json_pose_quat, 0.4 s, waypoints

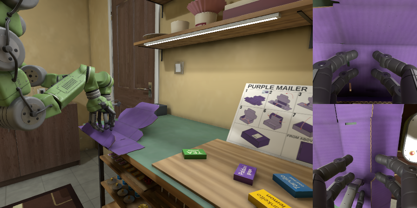R 397 -36 897, 31 0 -95, -95 -1 -31, 37, tips 19 -28 146, 18 26 146, -18 27 146, -18 -28 147. L 440 58 858, 1 0 -100, 1 -100 0, 24, tips 18 20 147, 18 -20 147, -18 -19 146, -18 20 146. Base. Camera 67 -814 1136, 63 76 -16, 77 -63 1
{"right": {"position": [0.397, -0.036, 0.897], "rotation": [0.111, -0.701, 0.696, -0.110], "gripper": 0.037, "thumb": [0.019, -0.028, 0.146], "index": [0.018, 0.026, 0.146], "middle": [-0.018, 0.027, 0.146], "ring": [-0.018, -0.028, 0.147]}, "left": {"position": [0.440, 0.058, 0.858], "rotation": [0.001, -1.000, -0.004, -0.004], "gripper": 0.024, "thumb": [0.018, 0.020, 0.147], "index": [0.018, -0.020, 0.147], "middle": [-0.018, -0.019, 0.146], "ring": [-0.018, 0.020, 0.146]}, "base": [0.000, 0.000, 0.000]}

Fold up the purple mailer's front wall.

{"right": {"position": [0.375, -0.035, 0.908], "rotation": [0.150, -0.691, 0.691, -0.152], "gripper": 0.038, "thumb": [0.018, -0.028, 0.147], "index": [0.018, 0.026, 0.147], "middle": [-0.018, 0.024, 0.146]}, "left": {"position": [0.437, 0.059, 0.845], "rotation": [0.000, -1.000, -0.001, 0.000], "gripper": 0.025, "thumb": [0.018, 0.021, 0.147], "index": [0.018, -0.019, 0.147], "middle": [-0.018, -0.024, 0.148], "ring": [-0.018, 0.024, 0.148]}}
